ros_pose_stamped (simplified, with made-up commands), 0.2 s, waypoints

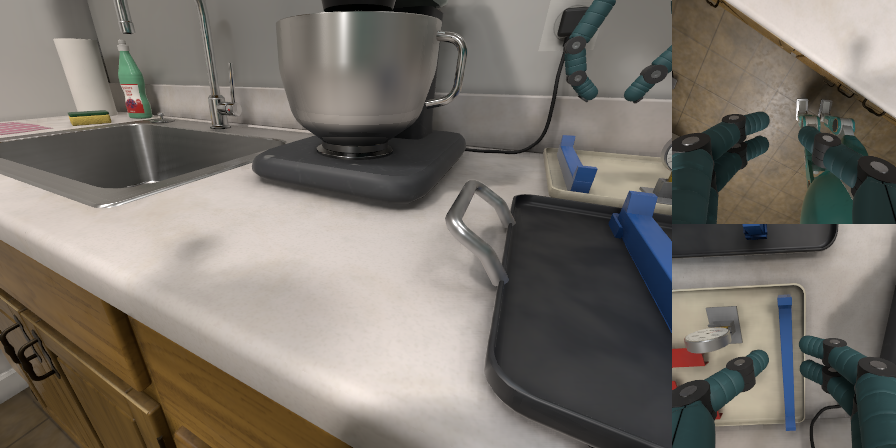R 587 -310 124, 1 0 -100, 48 88 1, 25, tips 0 -22 146, 12 21 147, -12 21 146. L 358 262 206, 1 1 -100, 0 -100 -1, 24, tips 0 21 145, 12 -20 147, -12 -20 147. Base. Head 0 26. Camera 199 0 139, 90 0 -43, 0 -100 0
right_pose: {position: {x: 0.5871, y: -0.3105, z: 0.1244}, orientation: {x: 0.249, y: 0.968, z: 0.002, w: 0.006}}
right_gripper: {position: 0.0253}
right_thumb: {thumb_x: 0.0000, thumb_y: -0.0217, thumb_z: 0.1456}
right_index: {index_x: 0.0115, index_y: 0.0206, index_z: 0.1466}
right_middle: {middle_x: -0.0115, middle_y: 0.0209, middle_z: 0.1465}
left_pose: {position: {x: 0.3579, y: 0.2615, z: 0.2063}, orientation: {x: -1.000, y: 0.002, z: -0.005, w: 0.004}}
left_gripper: {position: 0.0238}
left_thumb: {thumb_x: 0.0000, thumb_y: 0.0208, thumb_z: 0.1452}
left_index: {index_x: 0.0115, index_y: -0.0201, index_z: 0.1466}
left_middle: {middle_x: -0.0115, middle_y: -0.0201, middle_z: 0.1466}
base: {forward: 0.0000, left: 0.0000, turn_left: 0.000}
head: {pan: 0.001, tilt: 0.450}

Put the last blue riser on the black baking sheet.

right_pose: {position: {x: 0.5951, y: -0.3145, z: 0.1144}, orientation: {x: 0.250, y: 0.968, z: 0.002, w: 0.007}}
right_gripper: {position: 0.0250}
right_thumb: {thumb_x: 0.0000, thumb_y: -0.0211, thumb_z: 0.1455}
right_index: {index_x: 0.0115, index_y: 0.0207, index_z: 0.1466}
right_middle: {middle_x: -0.0115, middle_y: 0.0203, middle_z: 0.1464}
left_pose: {position: {x: 0.3581, y: 0.2616, z: 0.2061}, orientation: {x: -1.000, y: 0.002, z: -0.005, w: 0.004}}
left_thumb: {thumb_x: 0.0000, thumb_y: 0.0212, thumb_z: 0.1453}
left_index: {index_x: 0.0115, index_y: -0.0203, index_z: 0.1462}
left_middle: {middle_x: -0.0115, middle_y: -0.0203, middle_z: 0.1462}
head: {pan: 0.002, tilt: 0.449}
